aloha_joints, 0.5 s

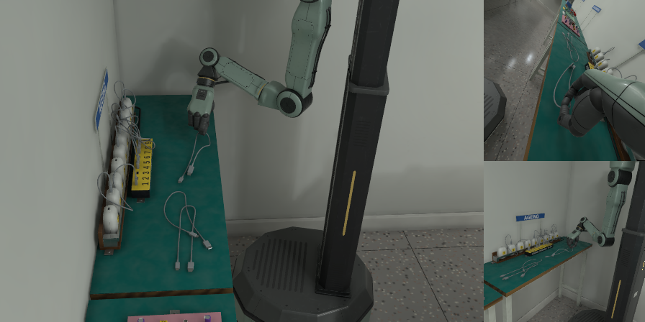R joints 22 -2 108 41 -112 -95, 417 -6 35, 5 3 -100, 8 100 3, 0, tips 23 48 129, 26 62 132, 8 54 76, -13 52 67. Torso joints 695. Base. Camera 44 1732 1114, 11 -82 -56, -99 -15 4
[0.387, -0.034, 1.889, 0.714, -1.947, -1.650, 0.00, 0.023, 0.048, 0.129, 0.026, 0.062, 0.132, 0.008, 0.054, 0.076, -0.013, 0.052, 0.067, 0.695, 0.000, 0.000, 0.000]

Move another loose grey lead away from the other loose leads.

[0.418, -0.011, 1.787, 0.670, -1.930, -1.735, 0.00, 0.023, 0.044, 0.127, 0.025, 0.068, 0.130, 0.008, 0.053, 0.085, -0.013, 0.050, 0.075, 0.695, 0.000, 0.000, 0.000]
